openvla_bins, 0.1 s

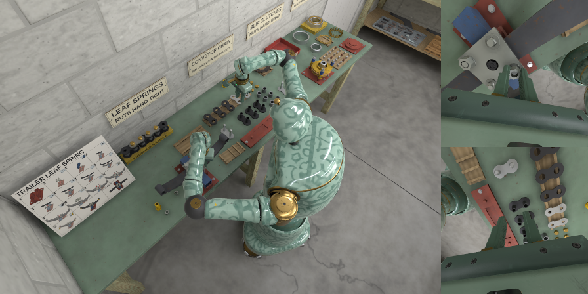R 102 -258 1365, -1 53 85, -59 -69 43, 31. L -88 83 1291, -1 53 85, 100 7 -4, 18. Base. Camera 1268, 0 -53 -85

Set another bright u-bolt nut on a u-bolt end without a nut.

128 128 128 128 128 128 71 128 128 128 128 128 128 0 128 128 128
